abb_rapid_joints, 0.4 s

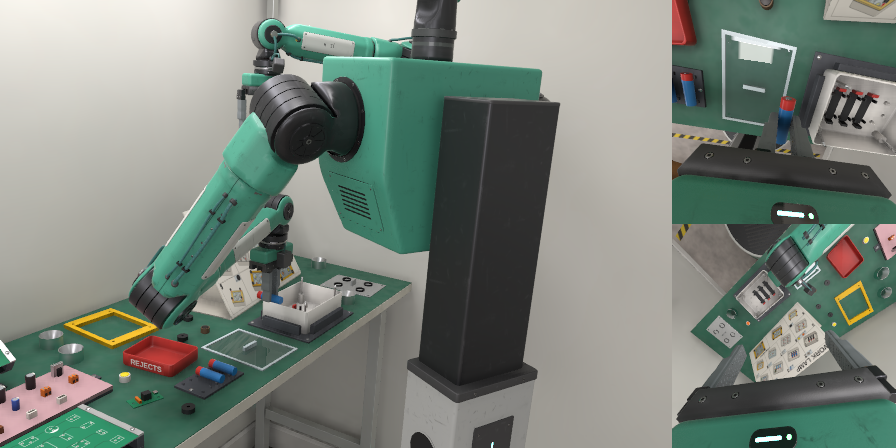R joints 105 8 -87 86 -75 96 -101, 548 75 498, 0 0 -100, 0 100 0, 110. L joints 26 24 -52 113 37 -108 89, 441 101 117, 0 0 -100, 49 -87 -1, 17. Torso joints 799. Base. Camera -769 688 635, 82 -51 -24, -52 -85 6
T_ROB_R: MoveAbsJ [105.1,7.7,-87.0,85.8,-75.5,96.1,-100.7], vmax, fine, tool0;
T_ROB_R: g_MoveTo 110.0;
T_ROB_L: MoveAbsJ [26.2,24.4,-52.1,112.8,36.9,-107.5,88.8], vmax, fine, tool0;
T_ROB_L: g_MoveTo 17.0;
Set_torso [799.4];
Set_base [0.0,0.0,0.0];

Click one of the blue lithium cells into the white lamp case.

T_ROB_R: MoveAbsJ [105.2,7.7,-86.9,85.8,-75.4,96.1,-100.6], vmax, fine, tool0;
T_ROB_L: MoveAbsJ [32.9,12.9,-54.8,99.5,34.9,-106.6,88.2], vmax, fine, tool0;
T_ROB_L: g_MoveTo 0.0;
Set_base [0.0,-0.3,0.0];
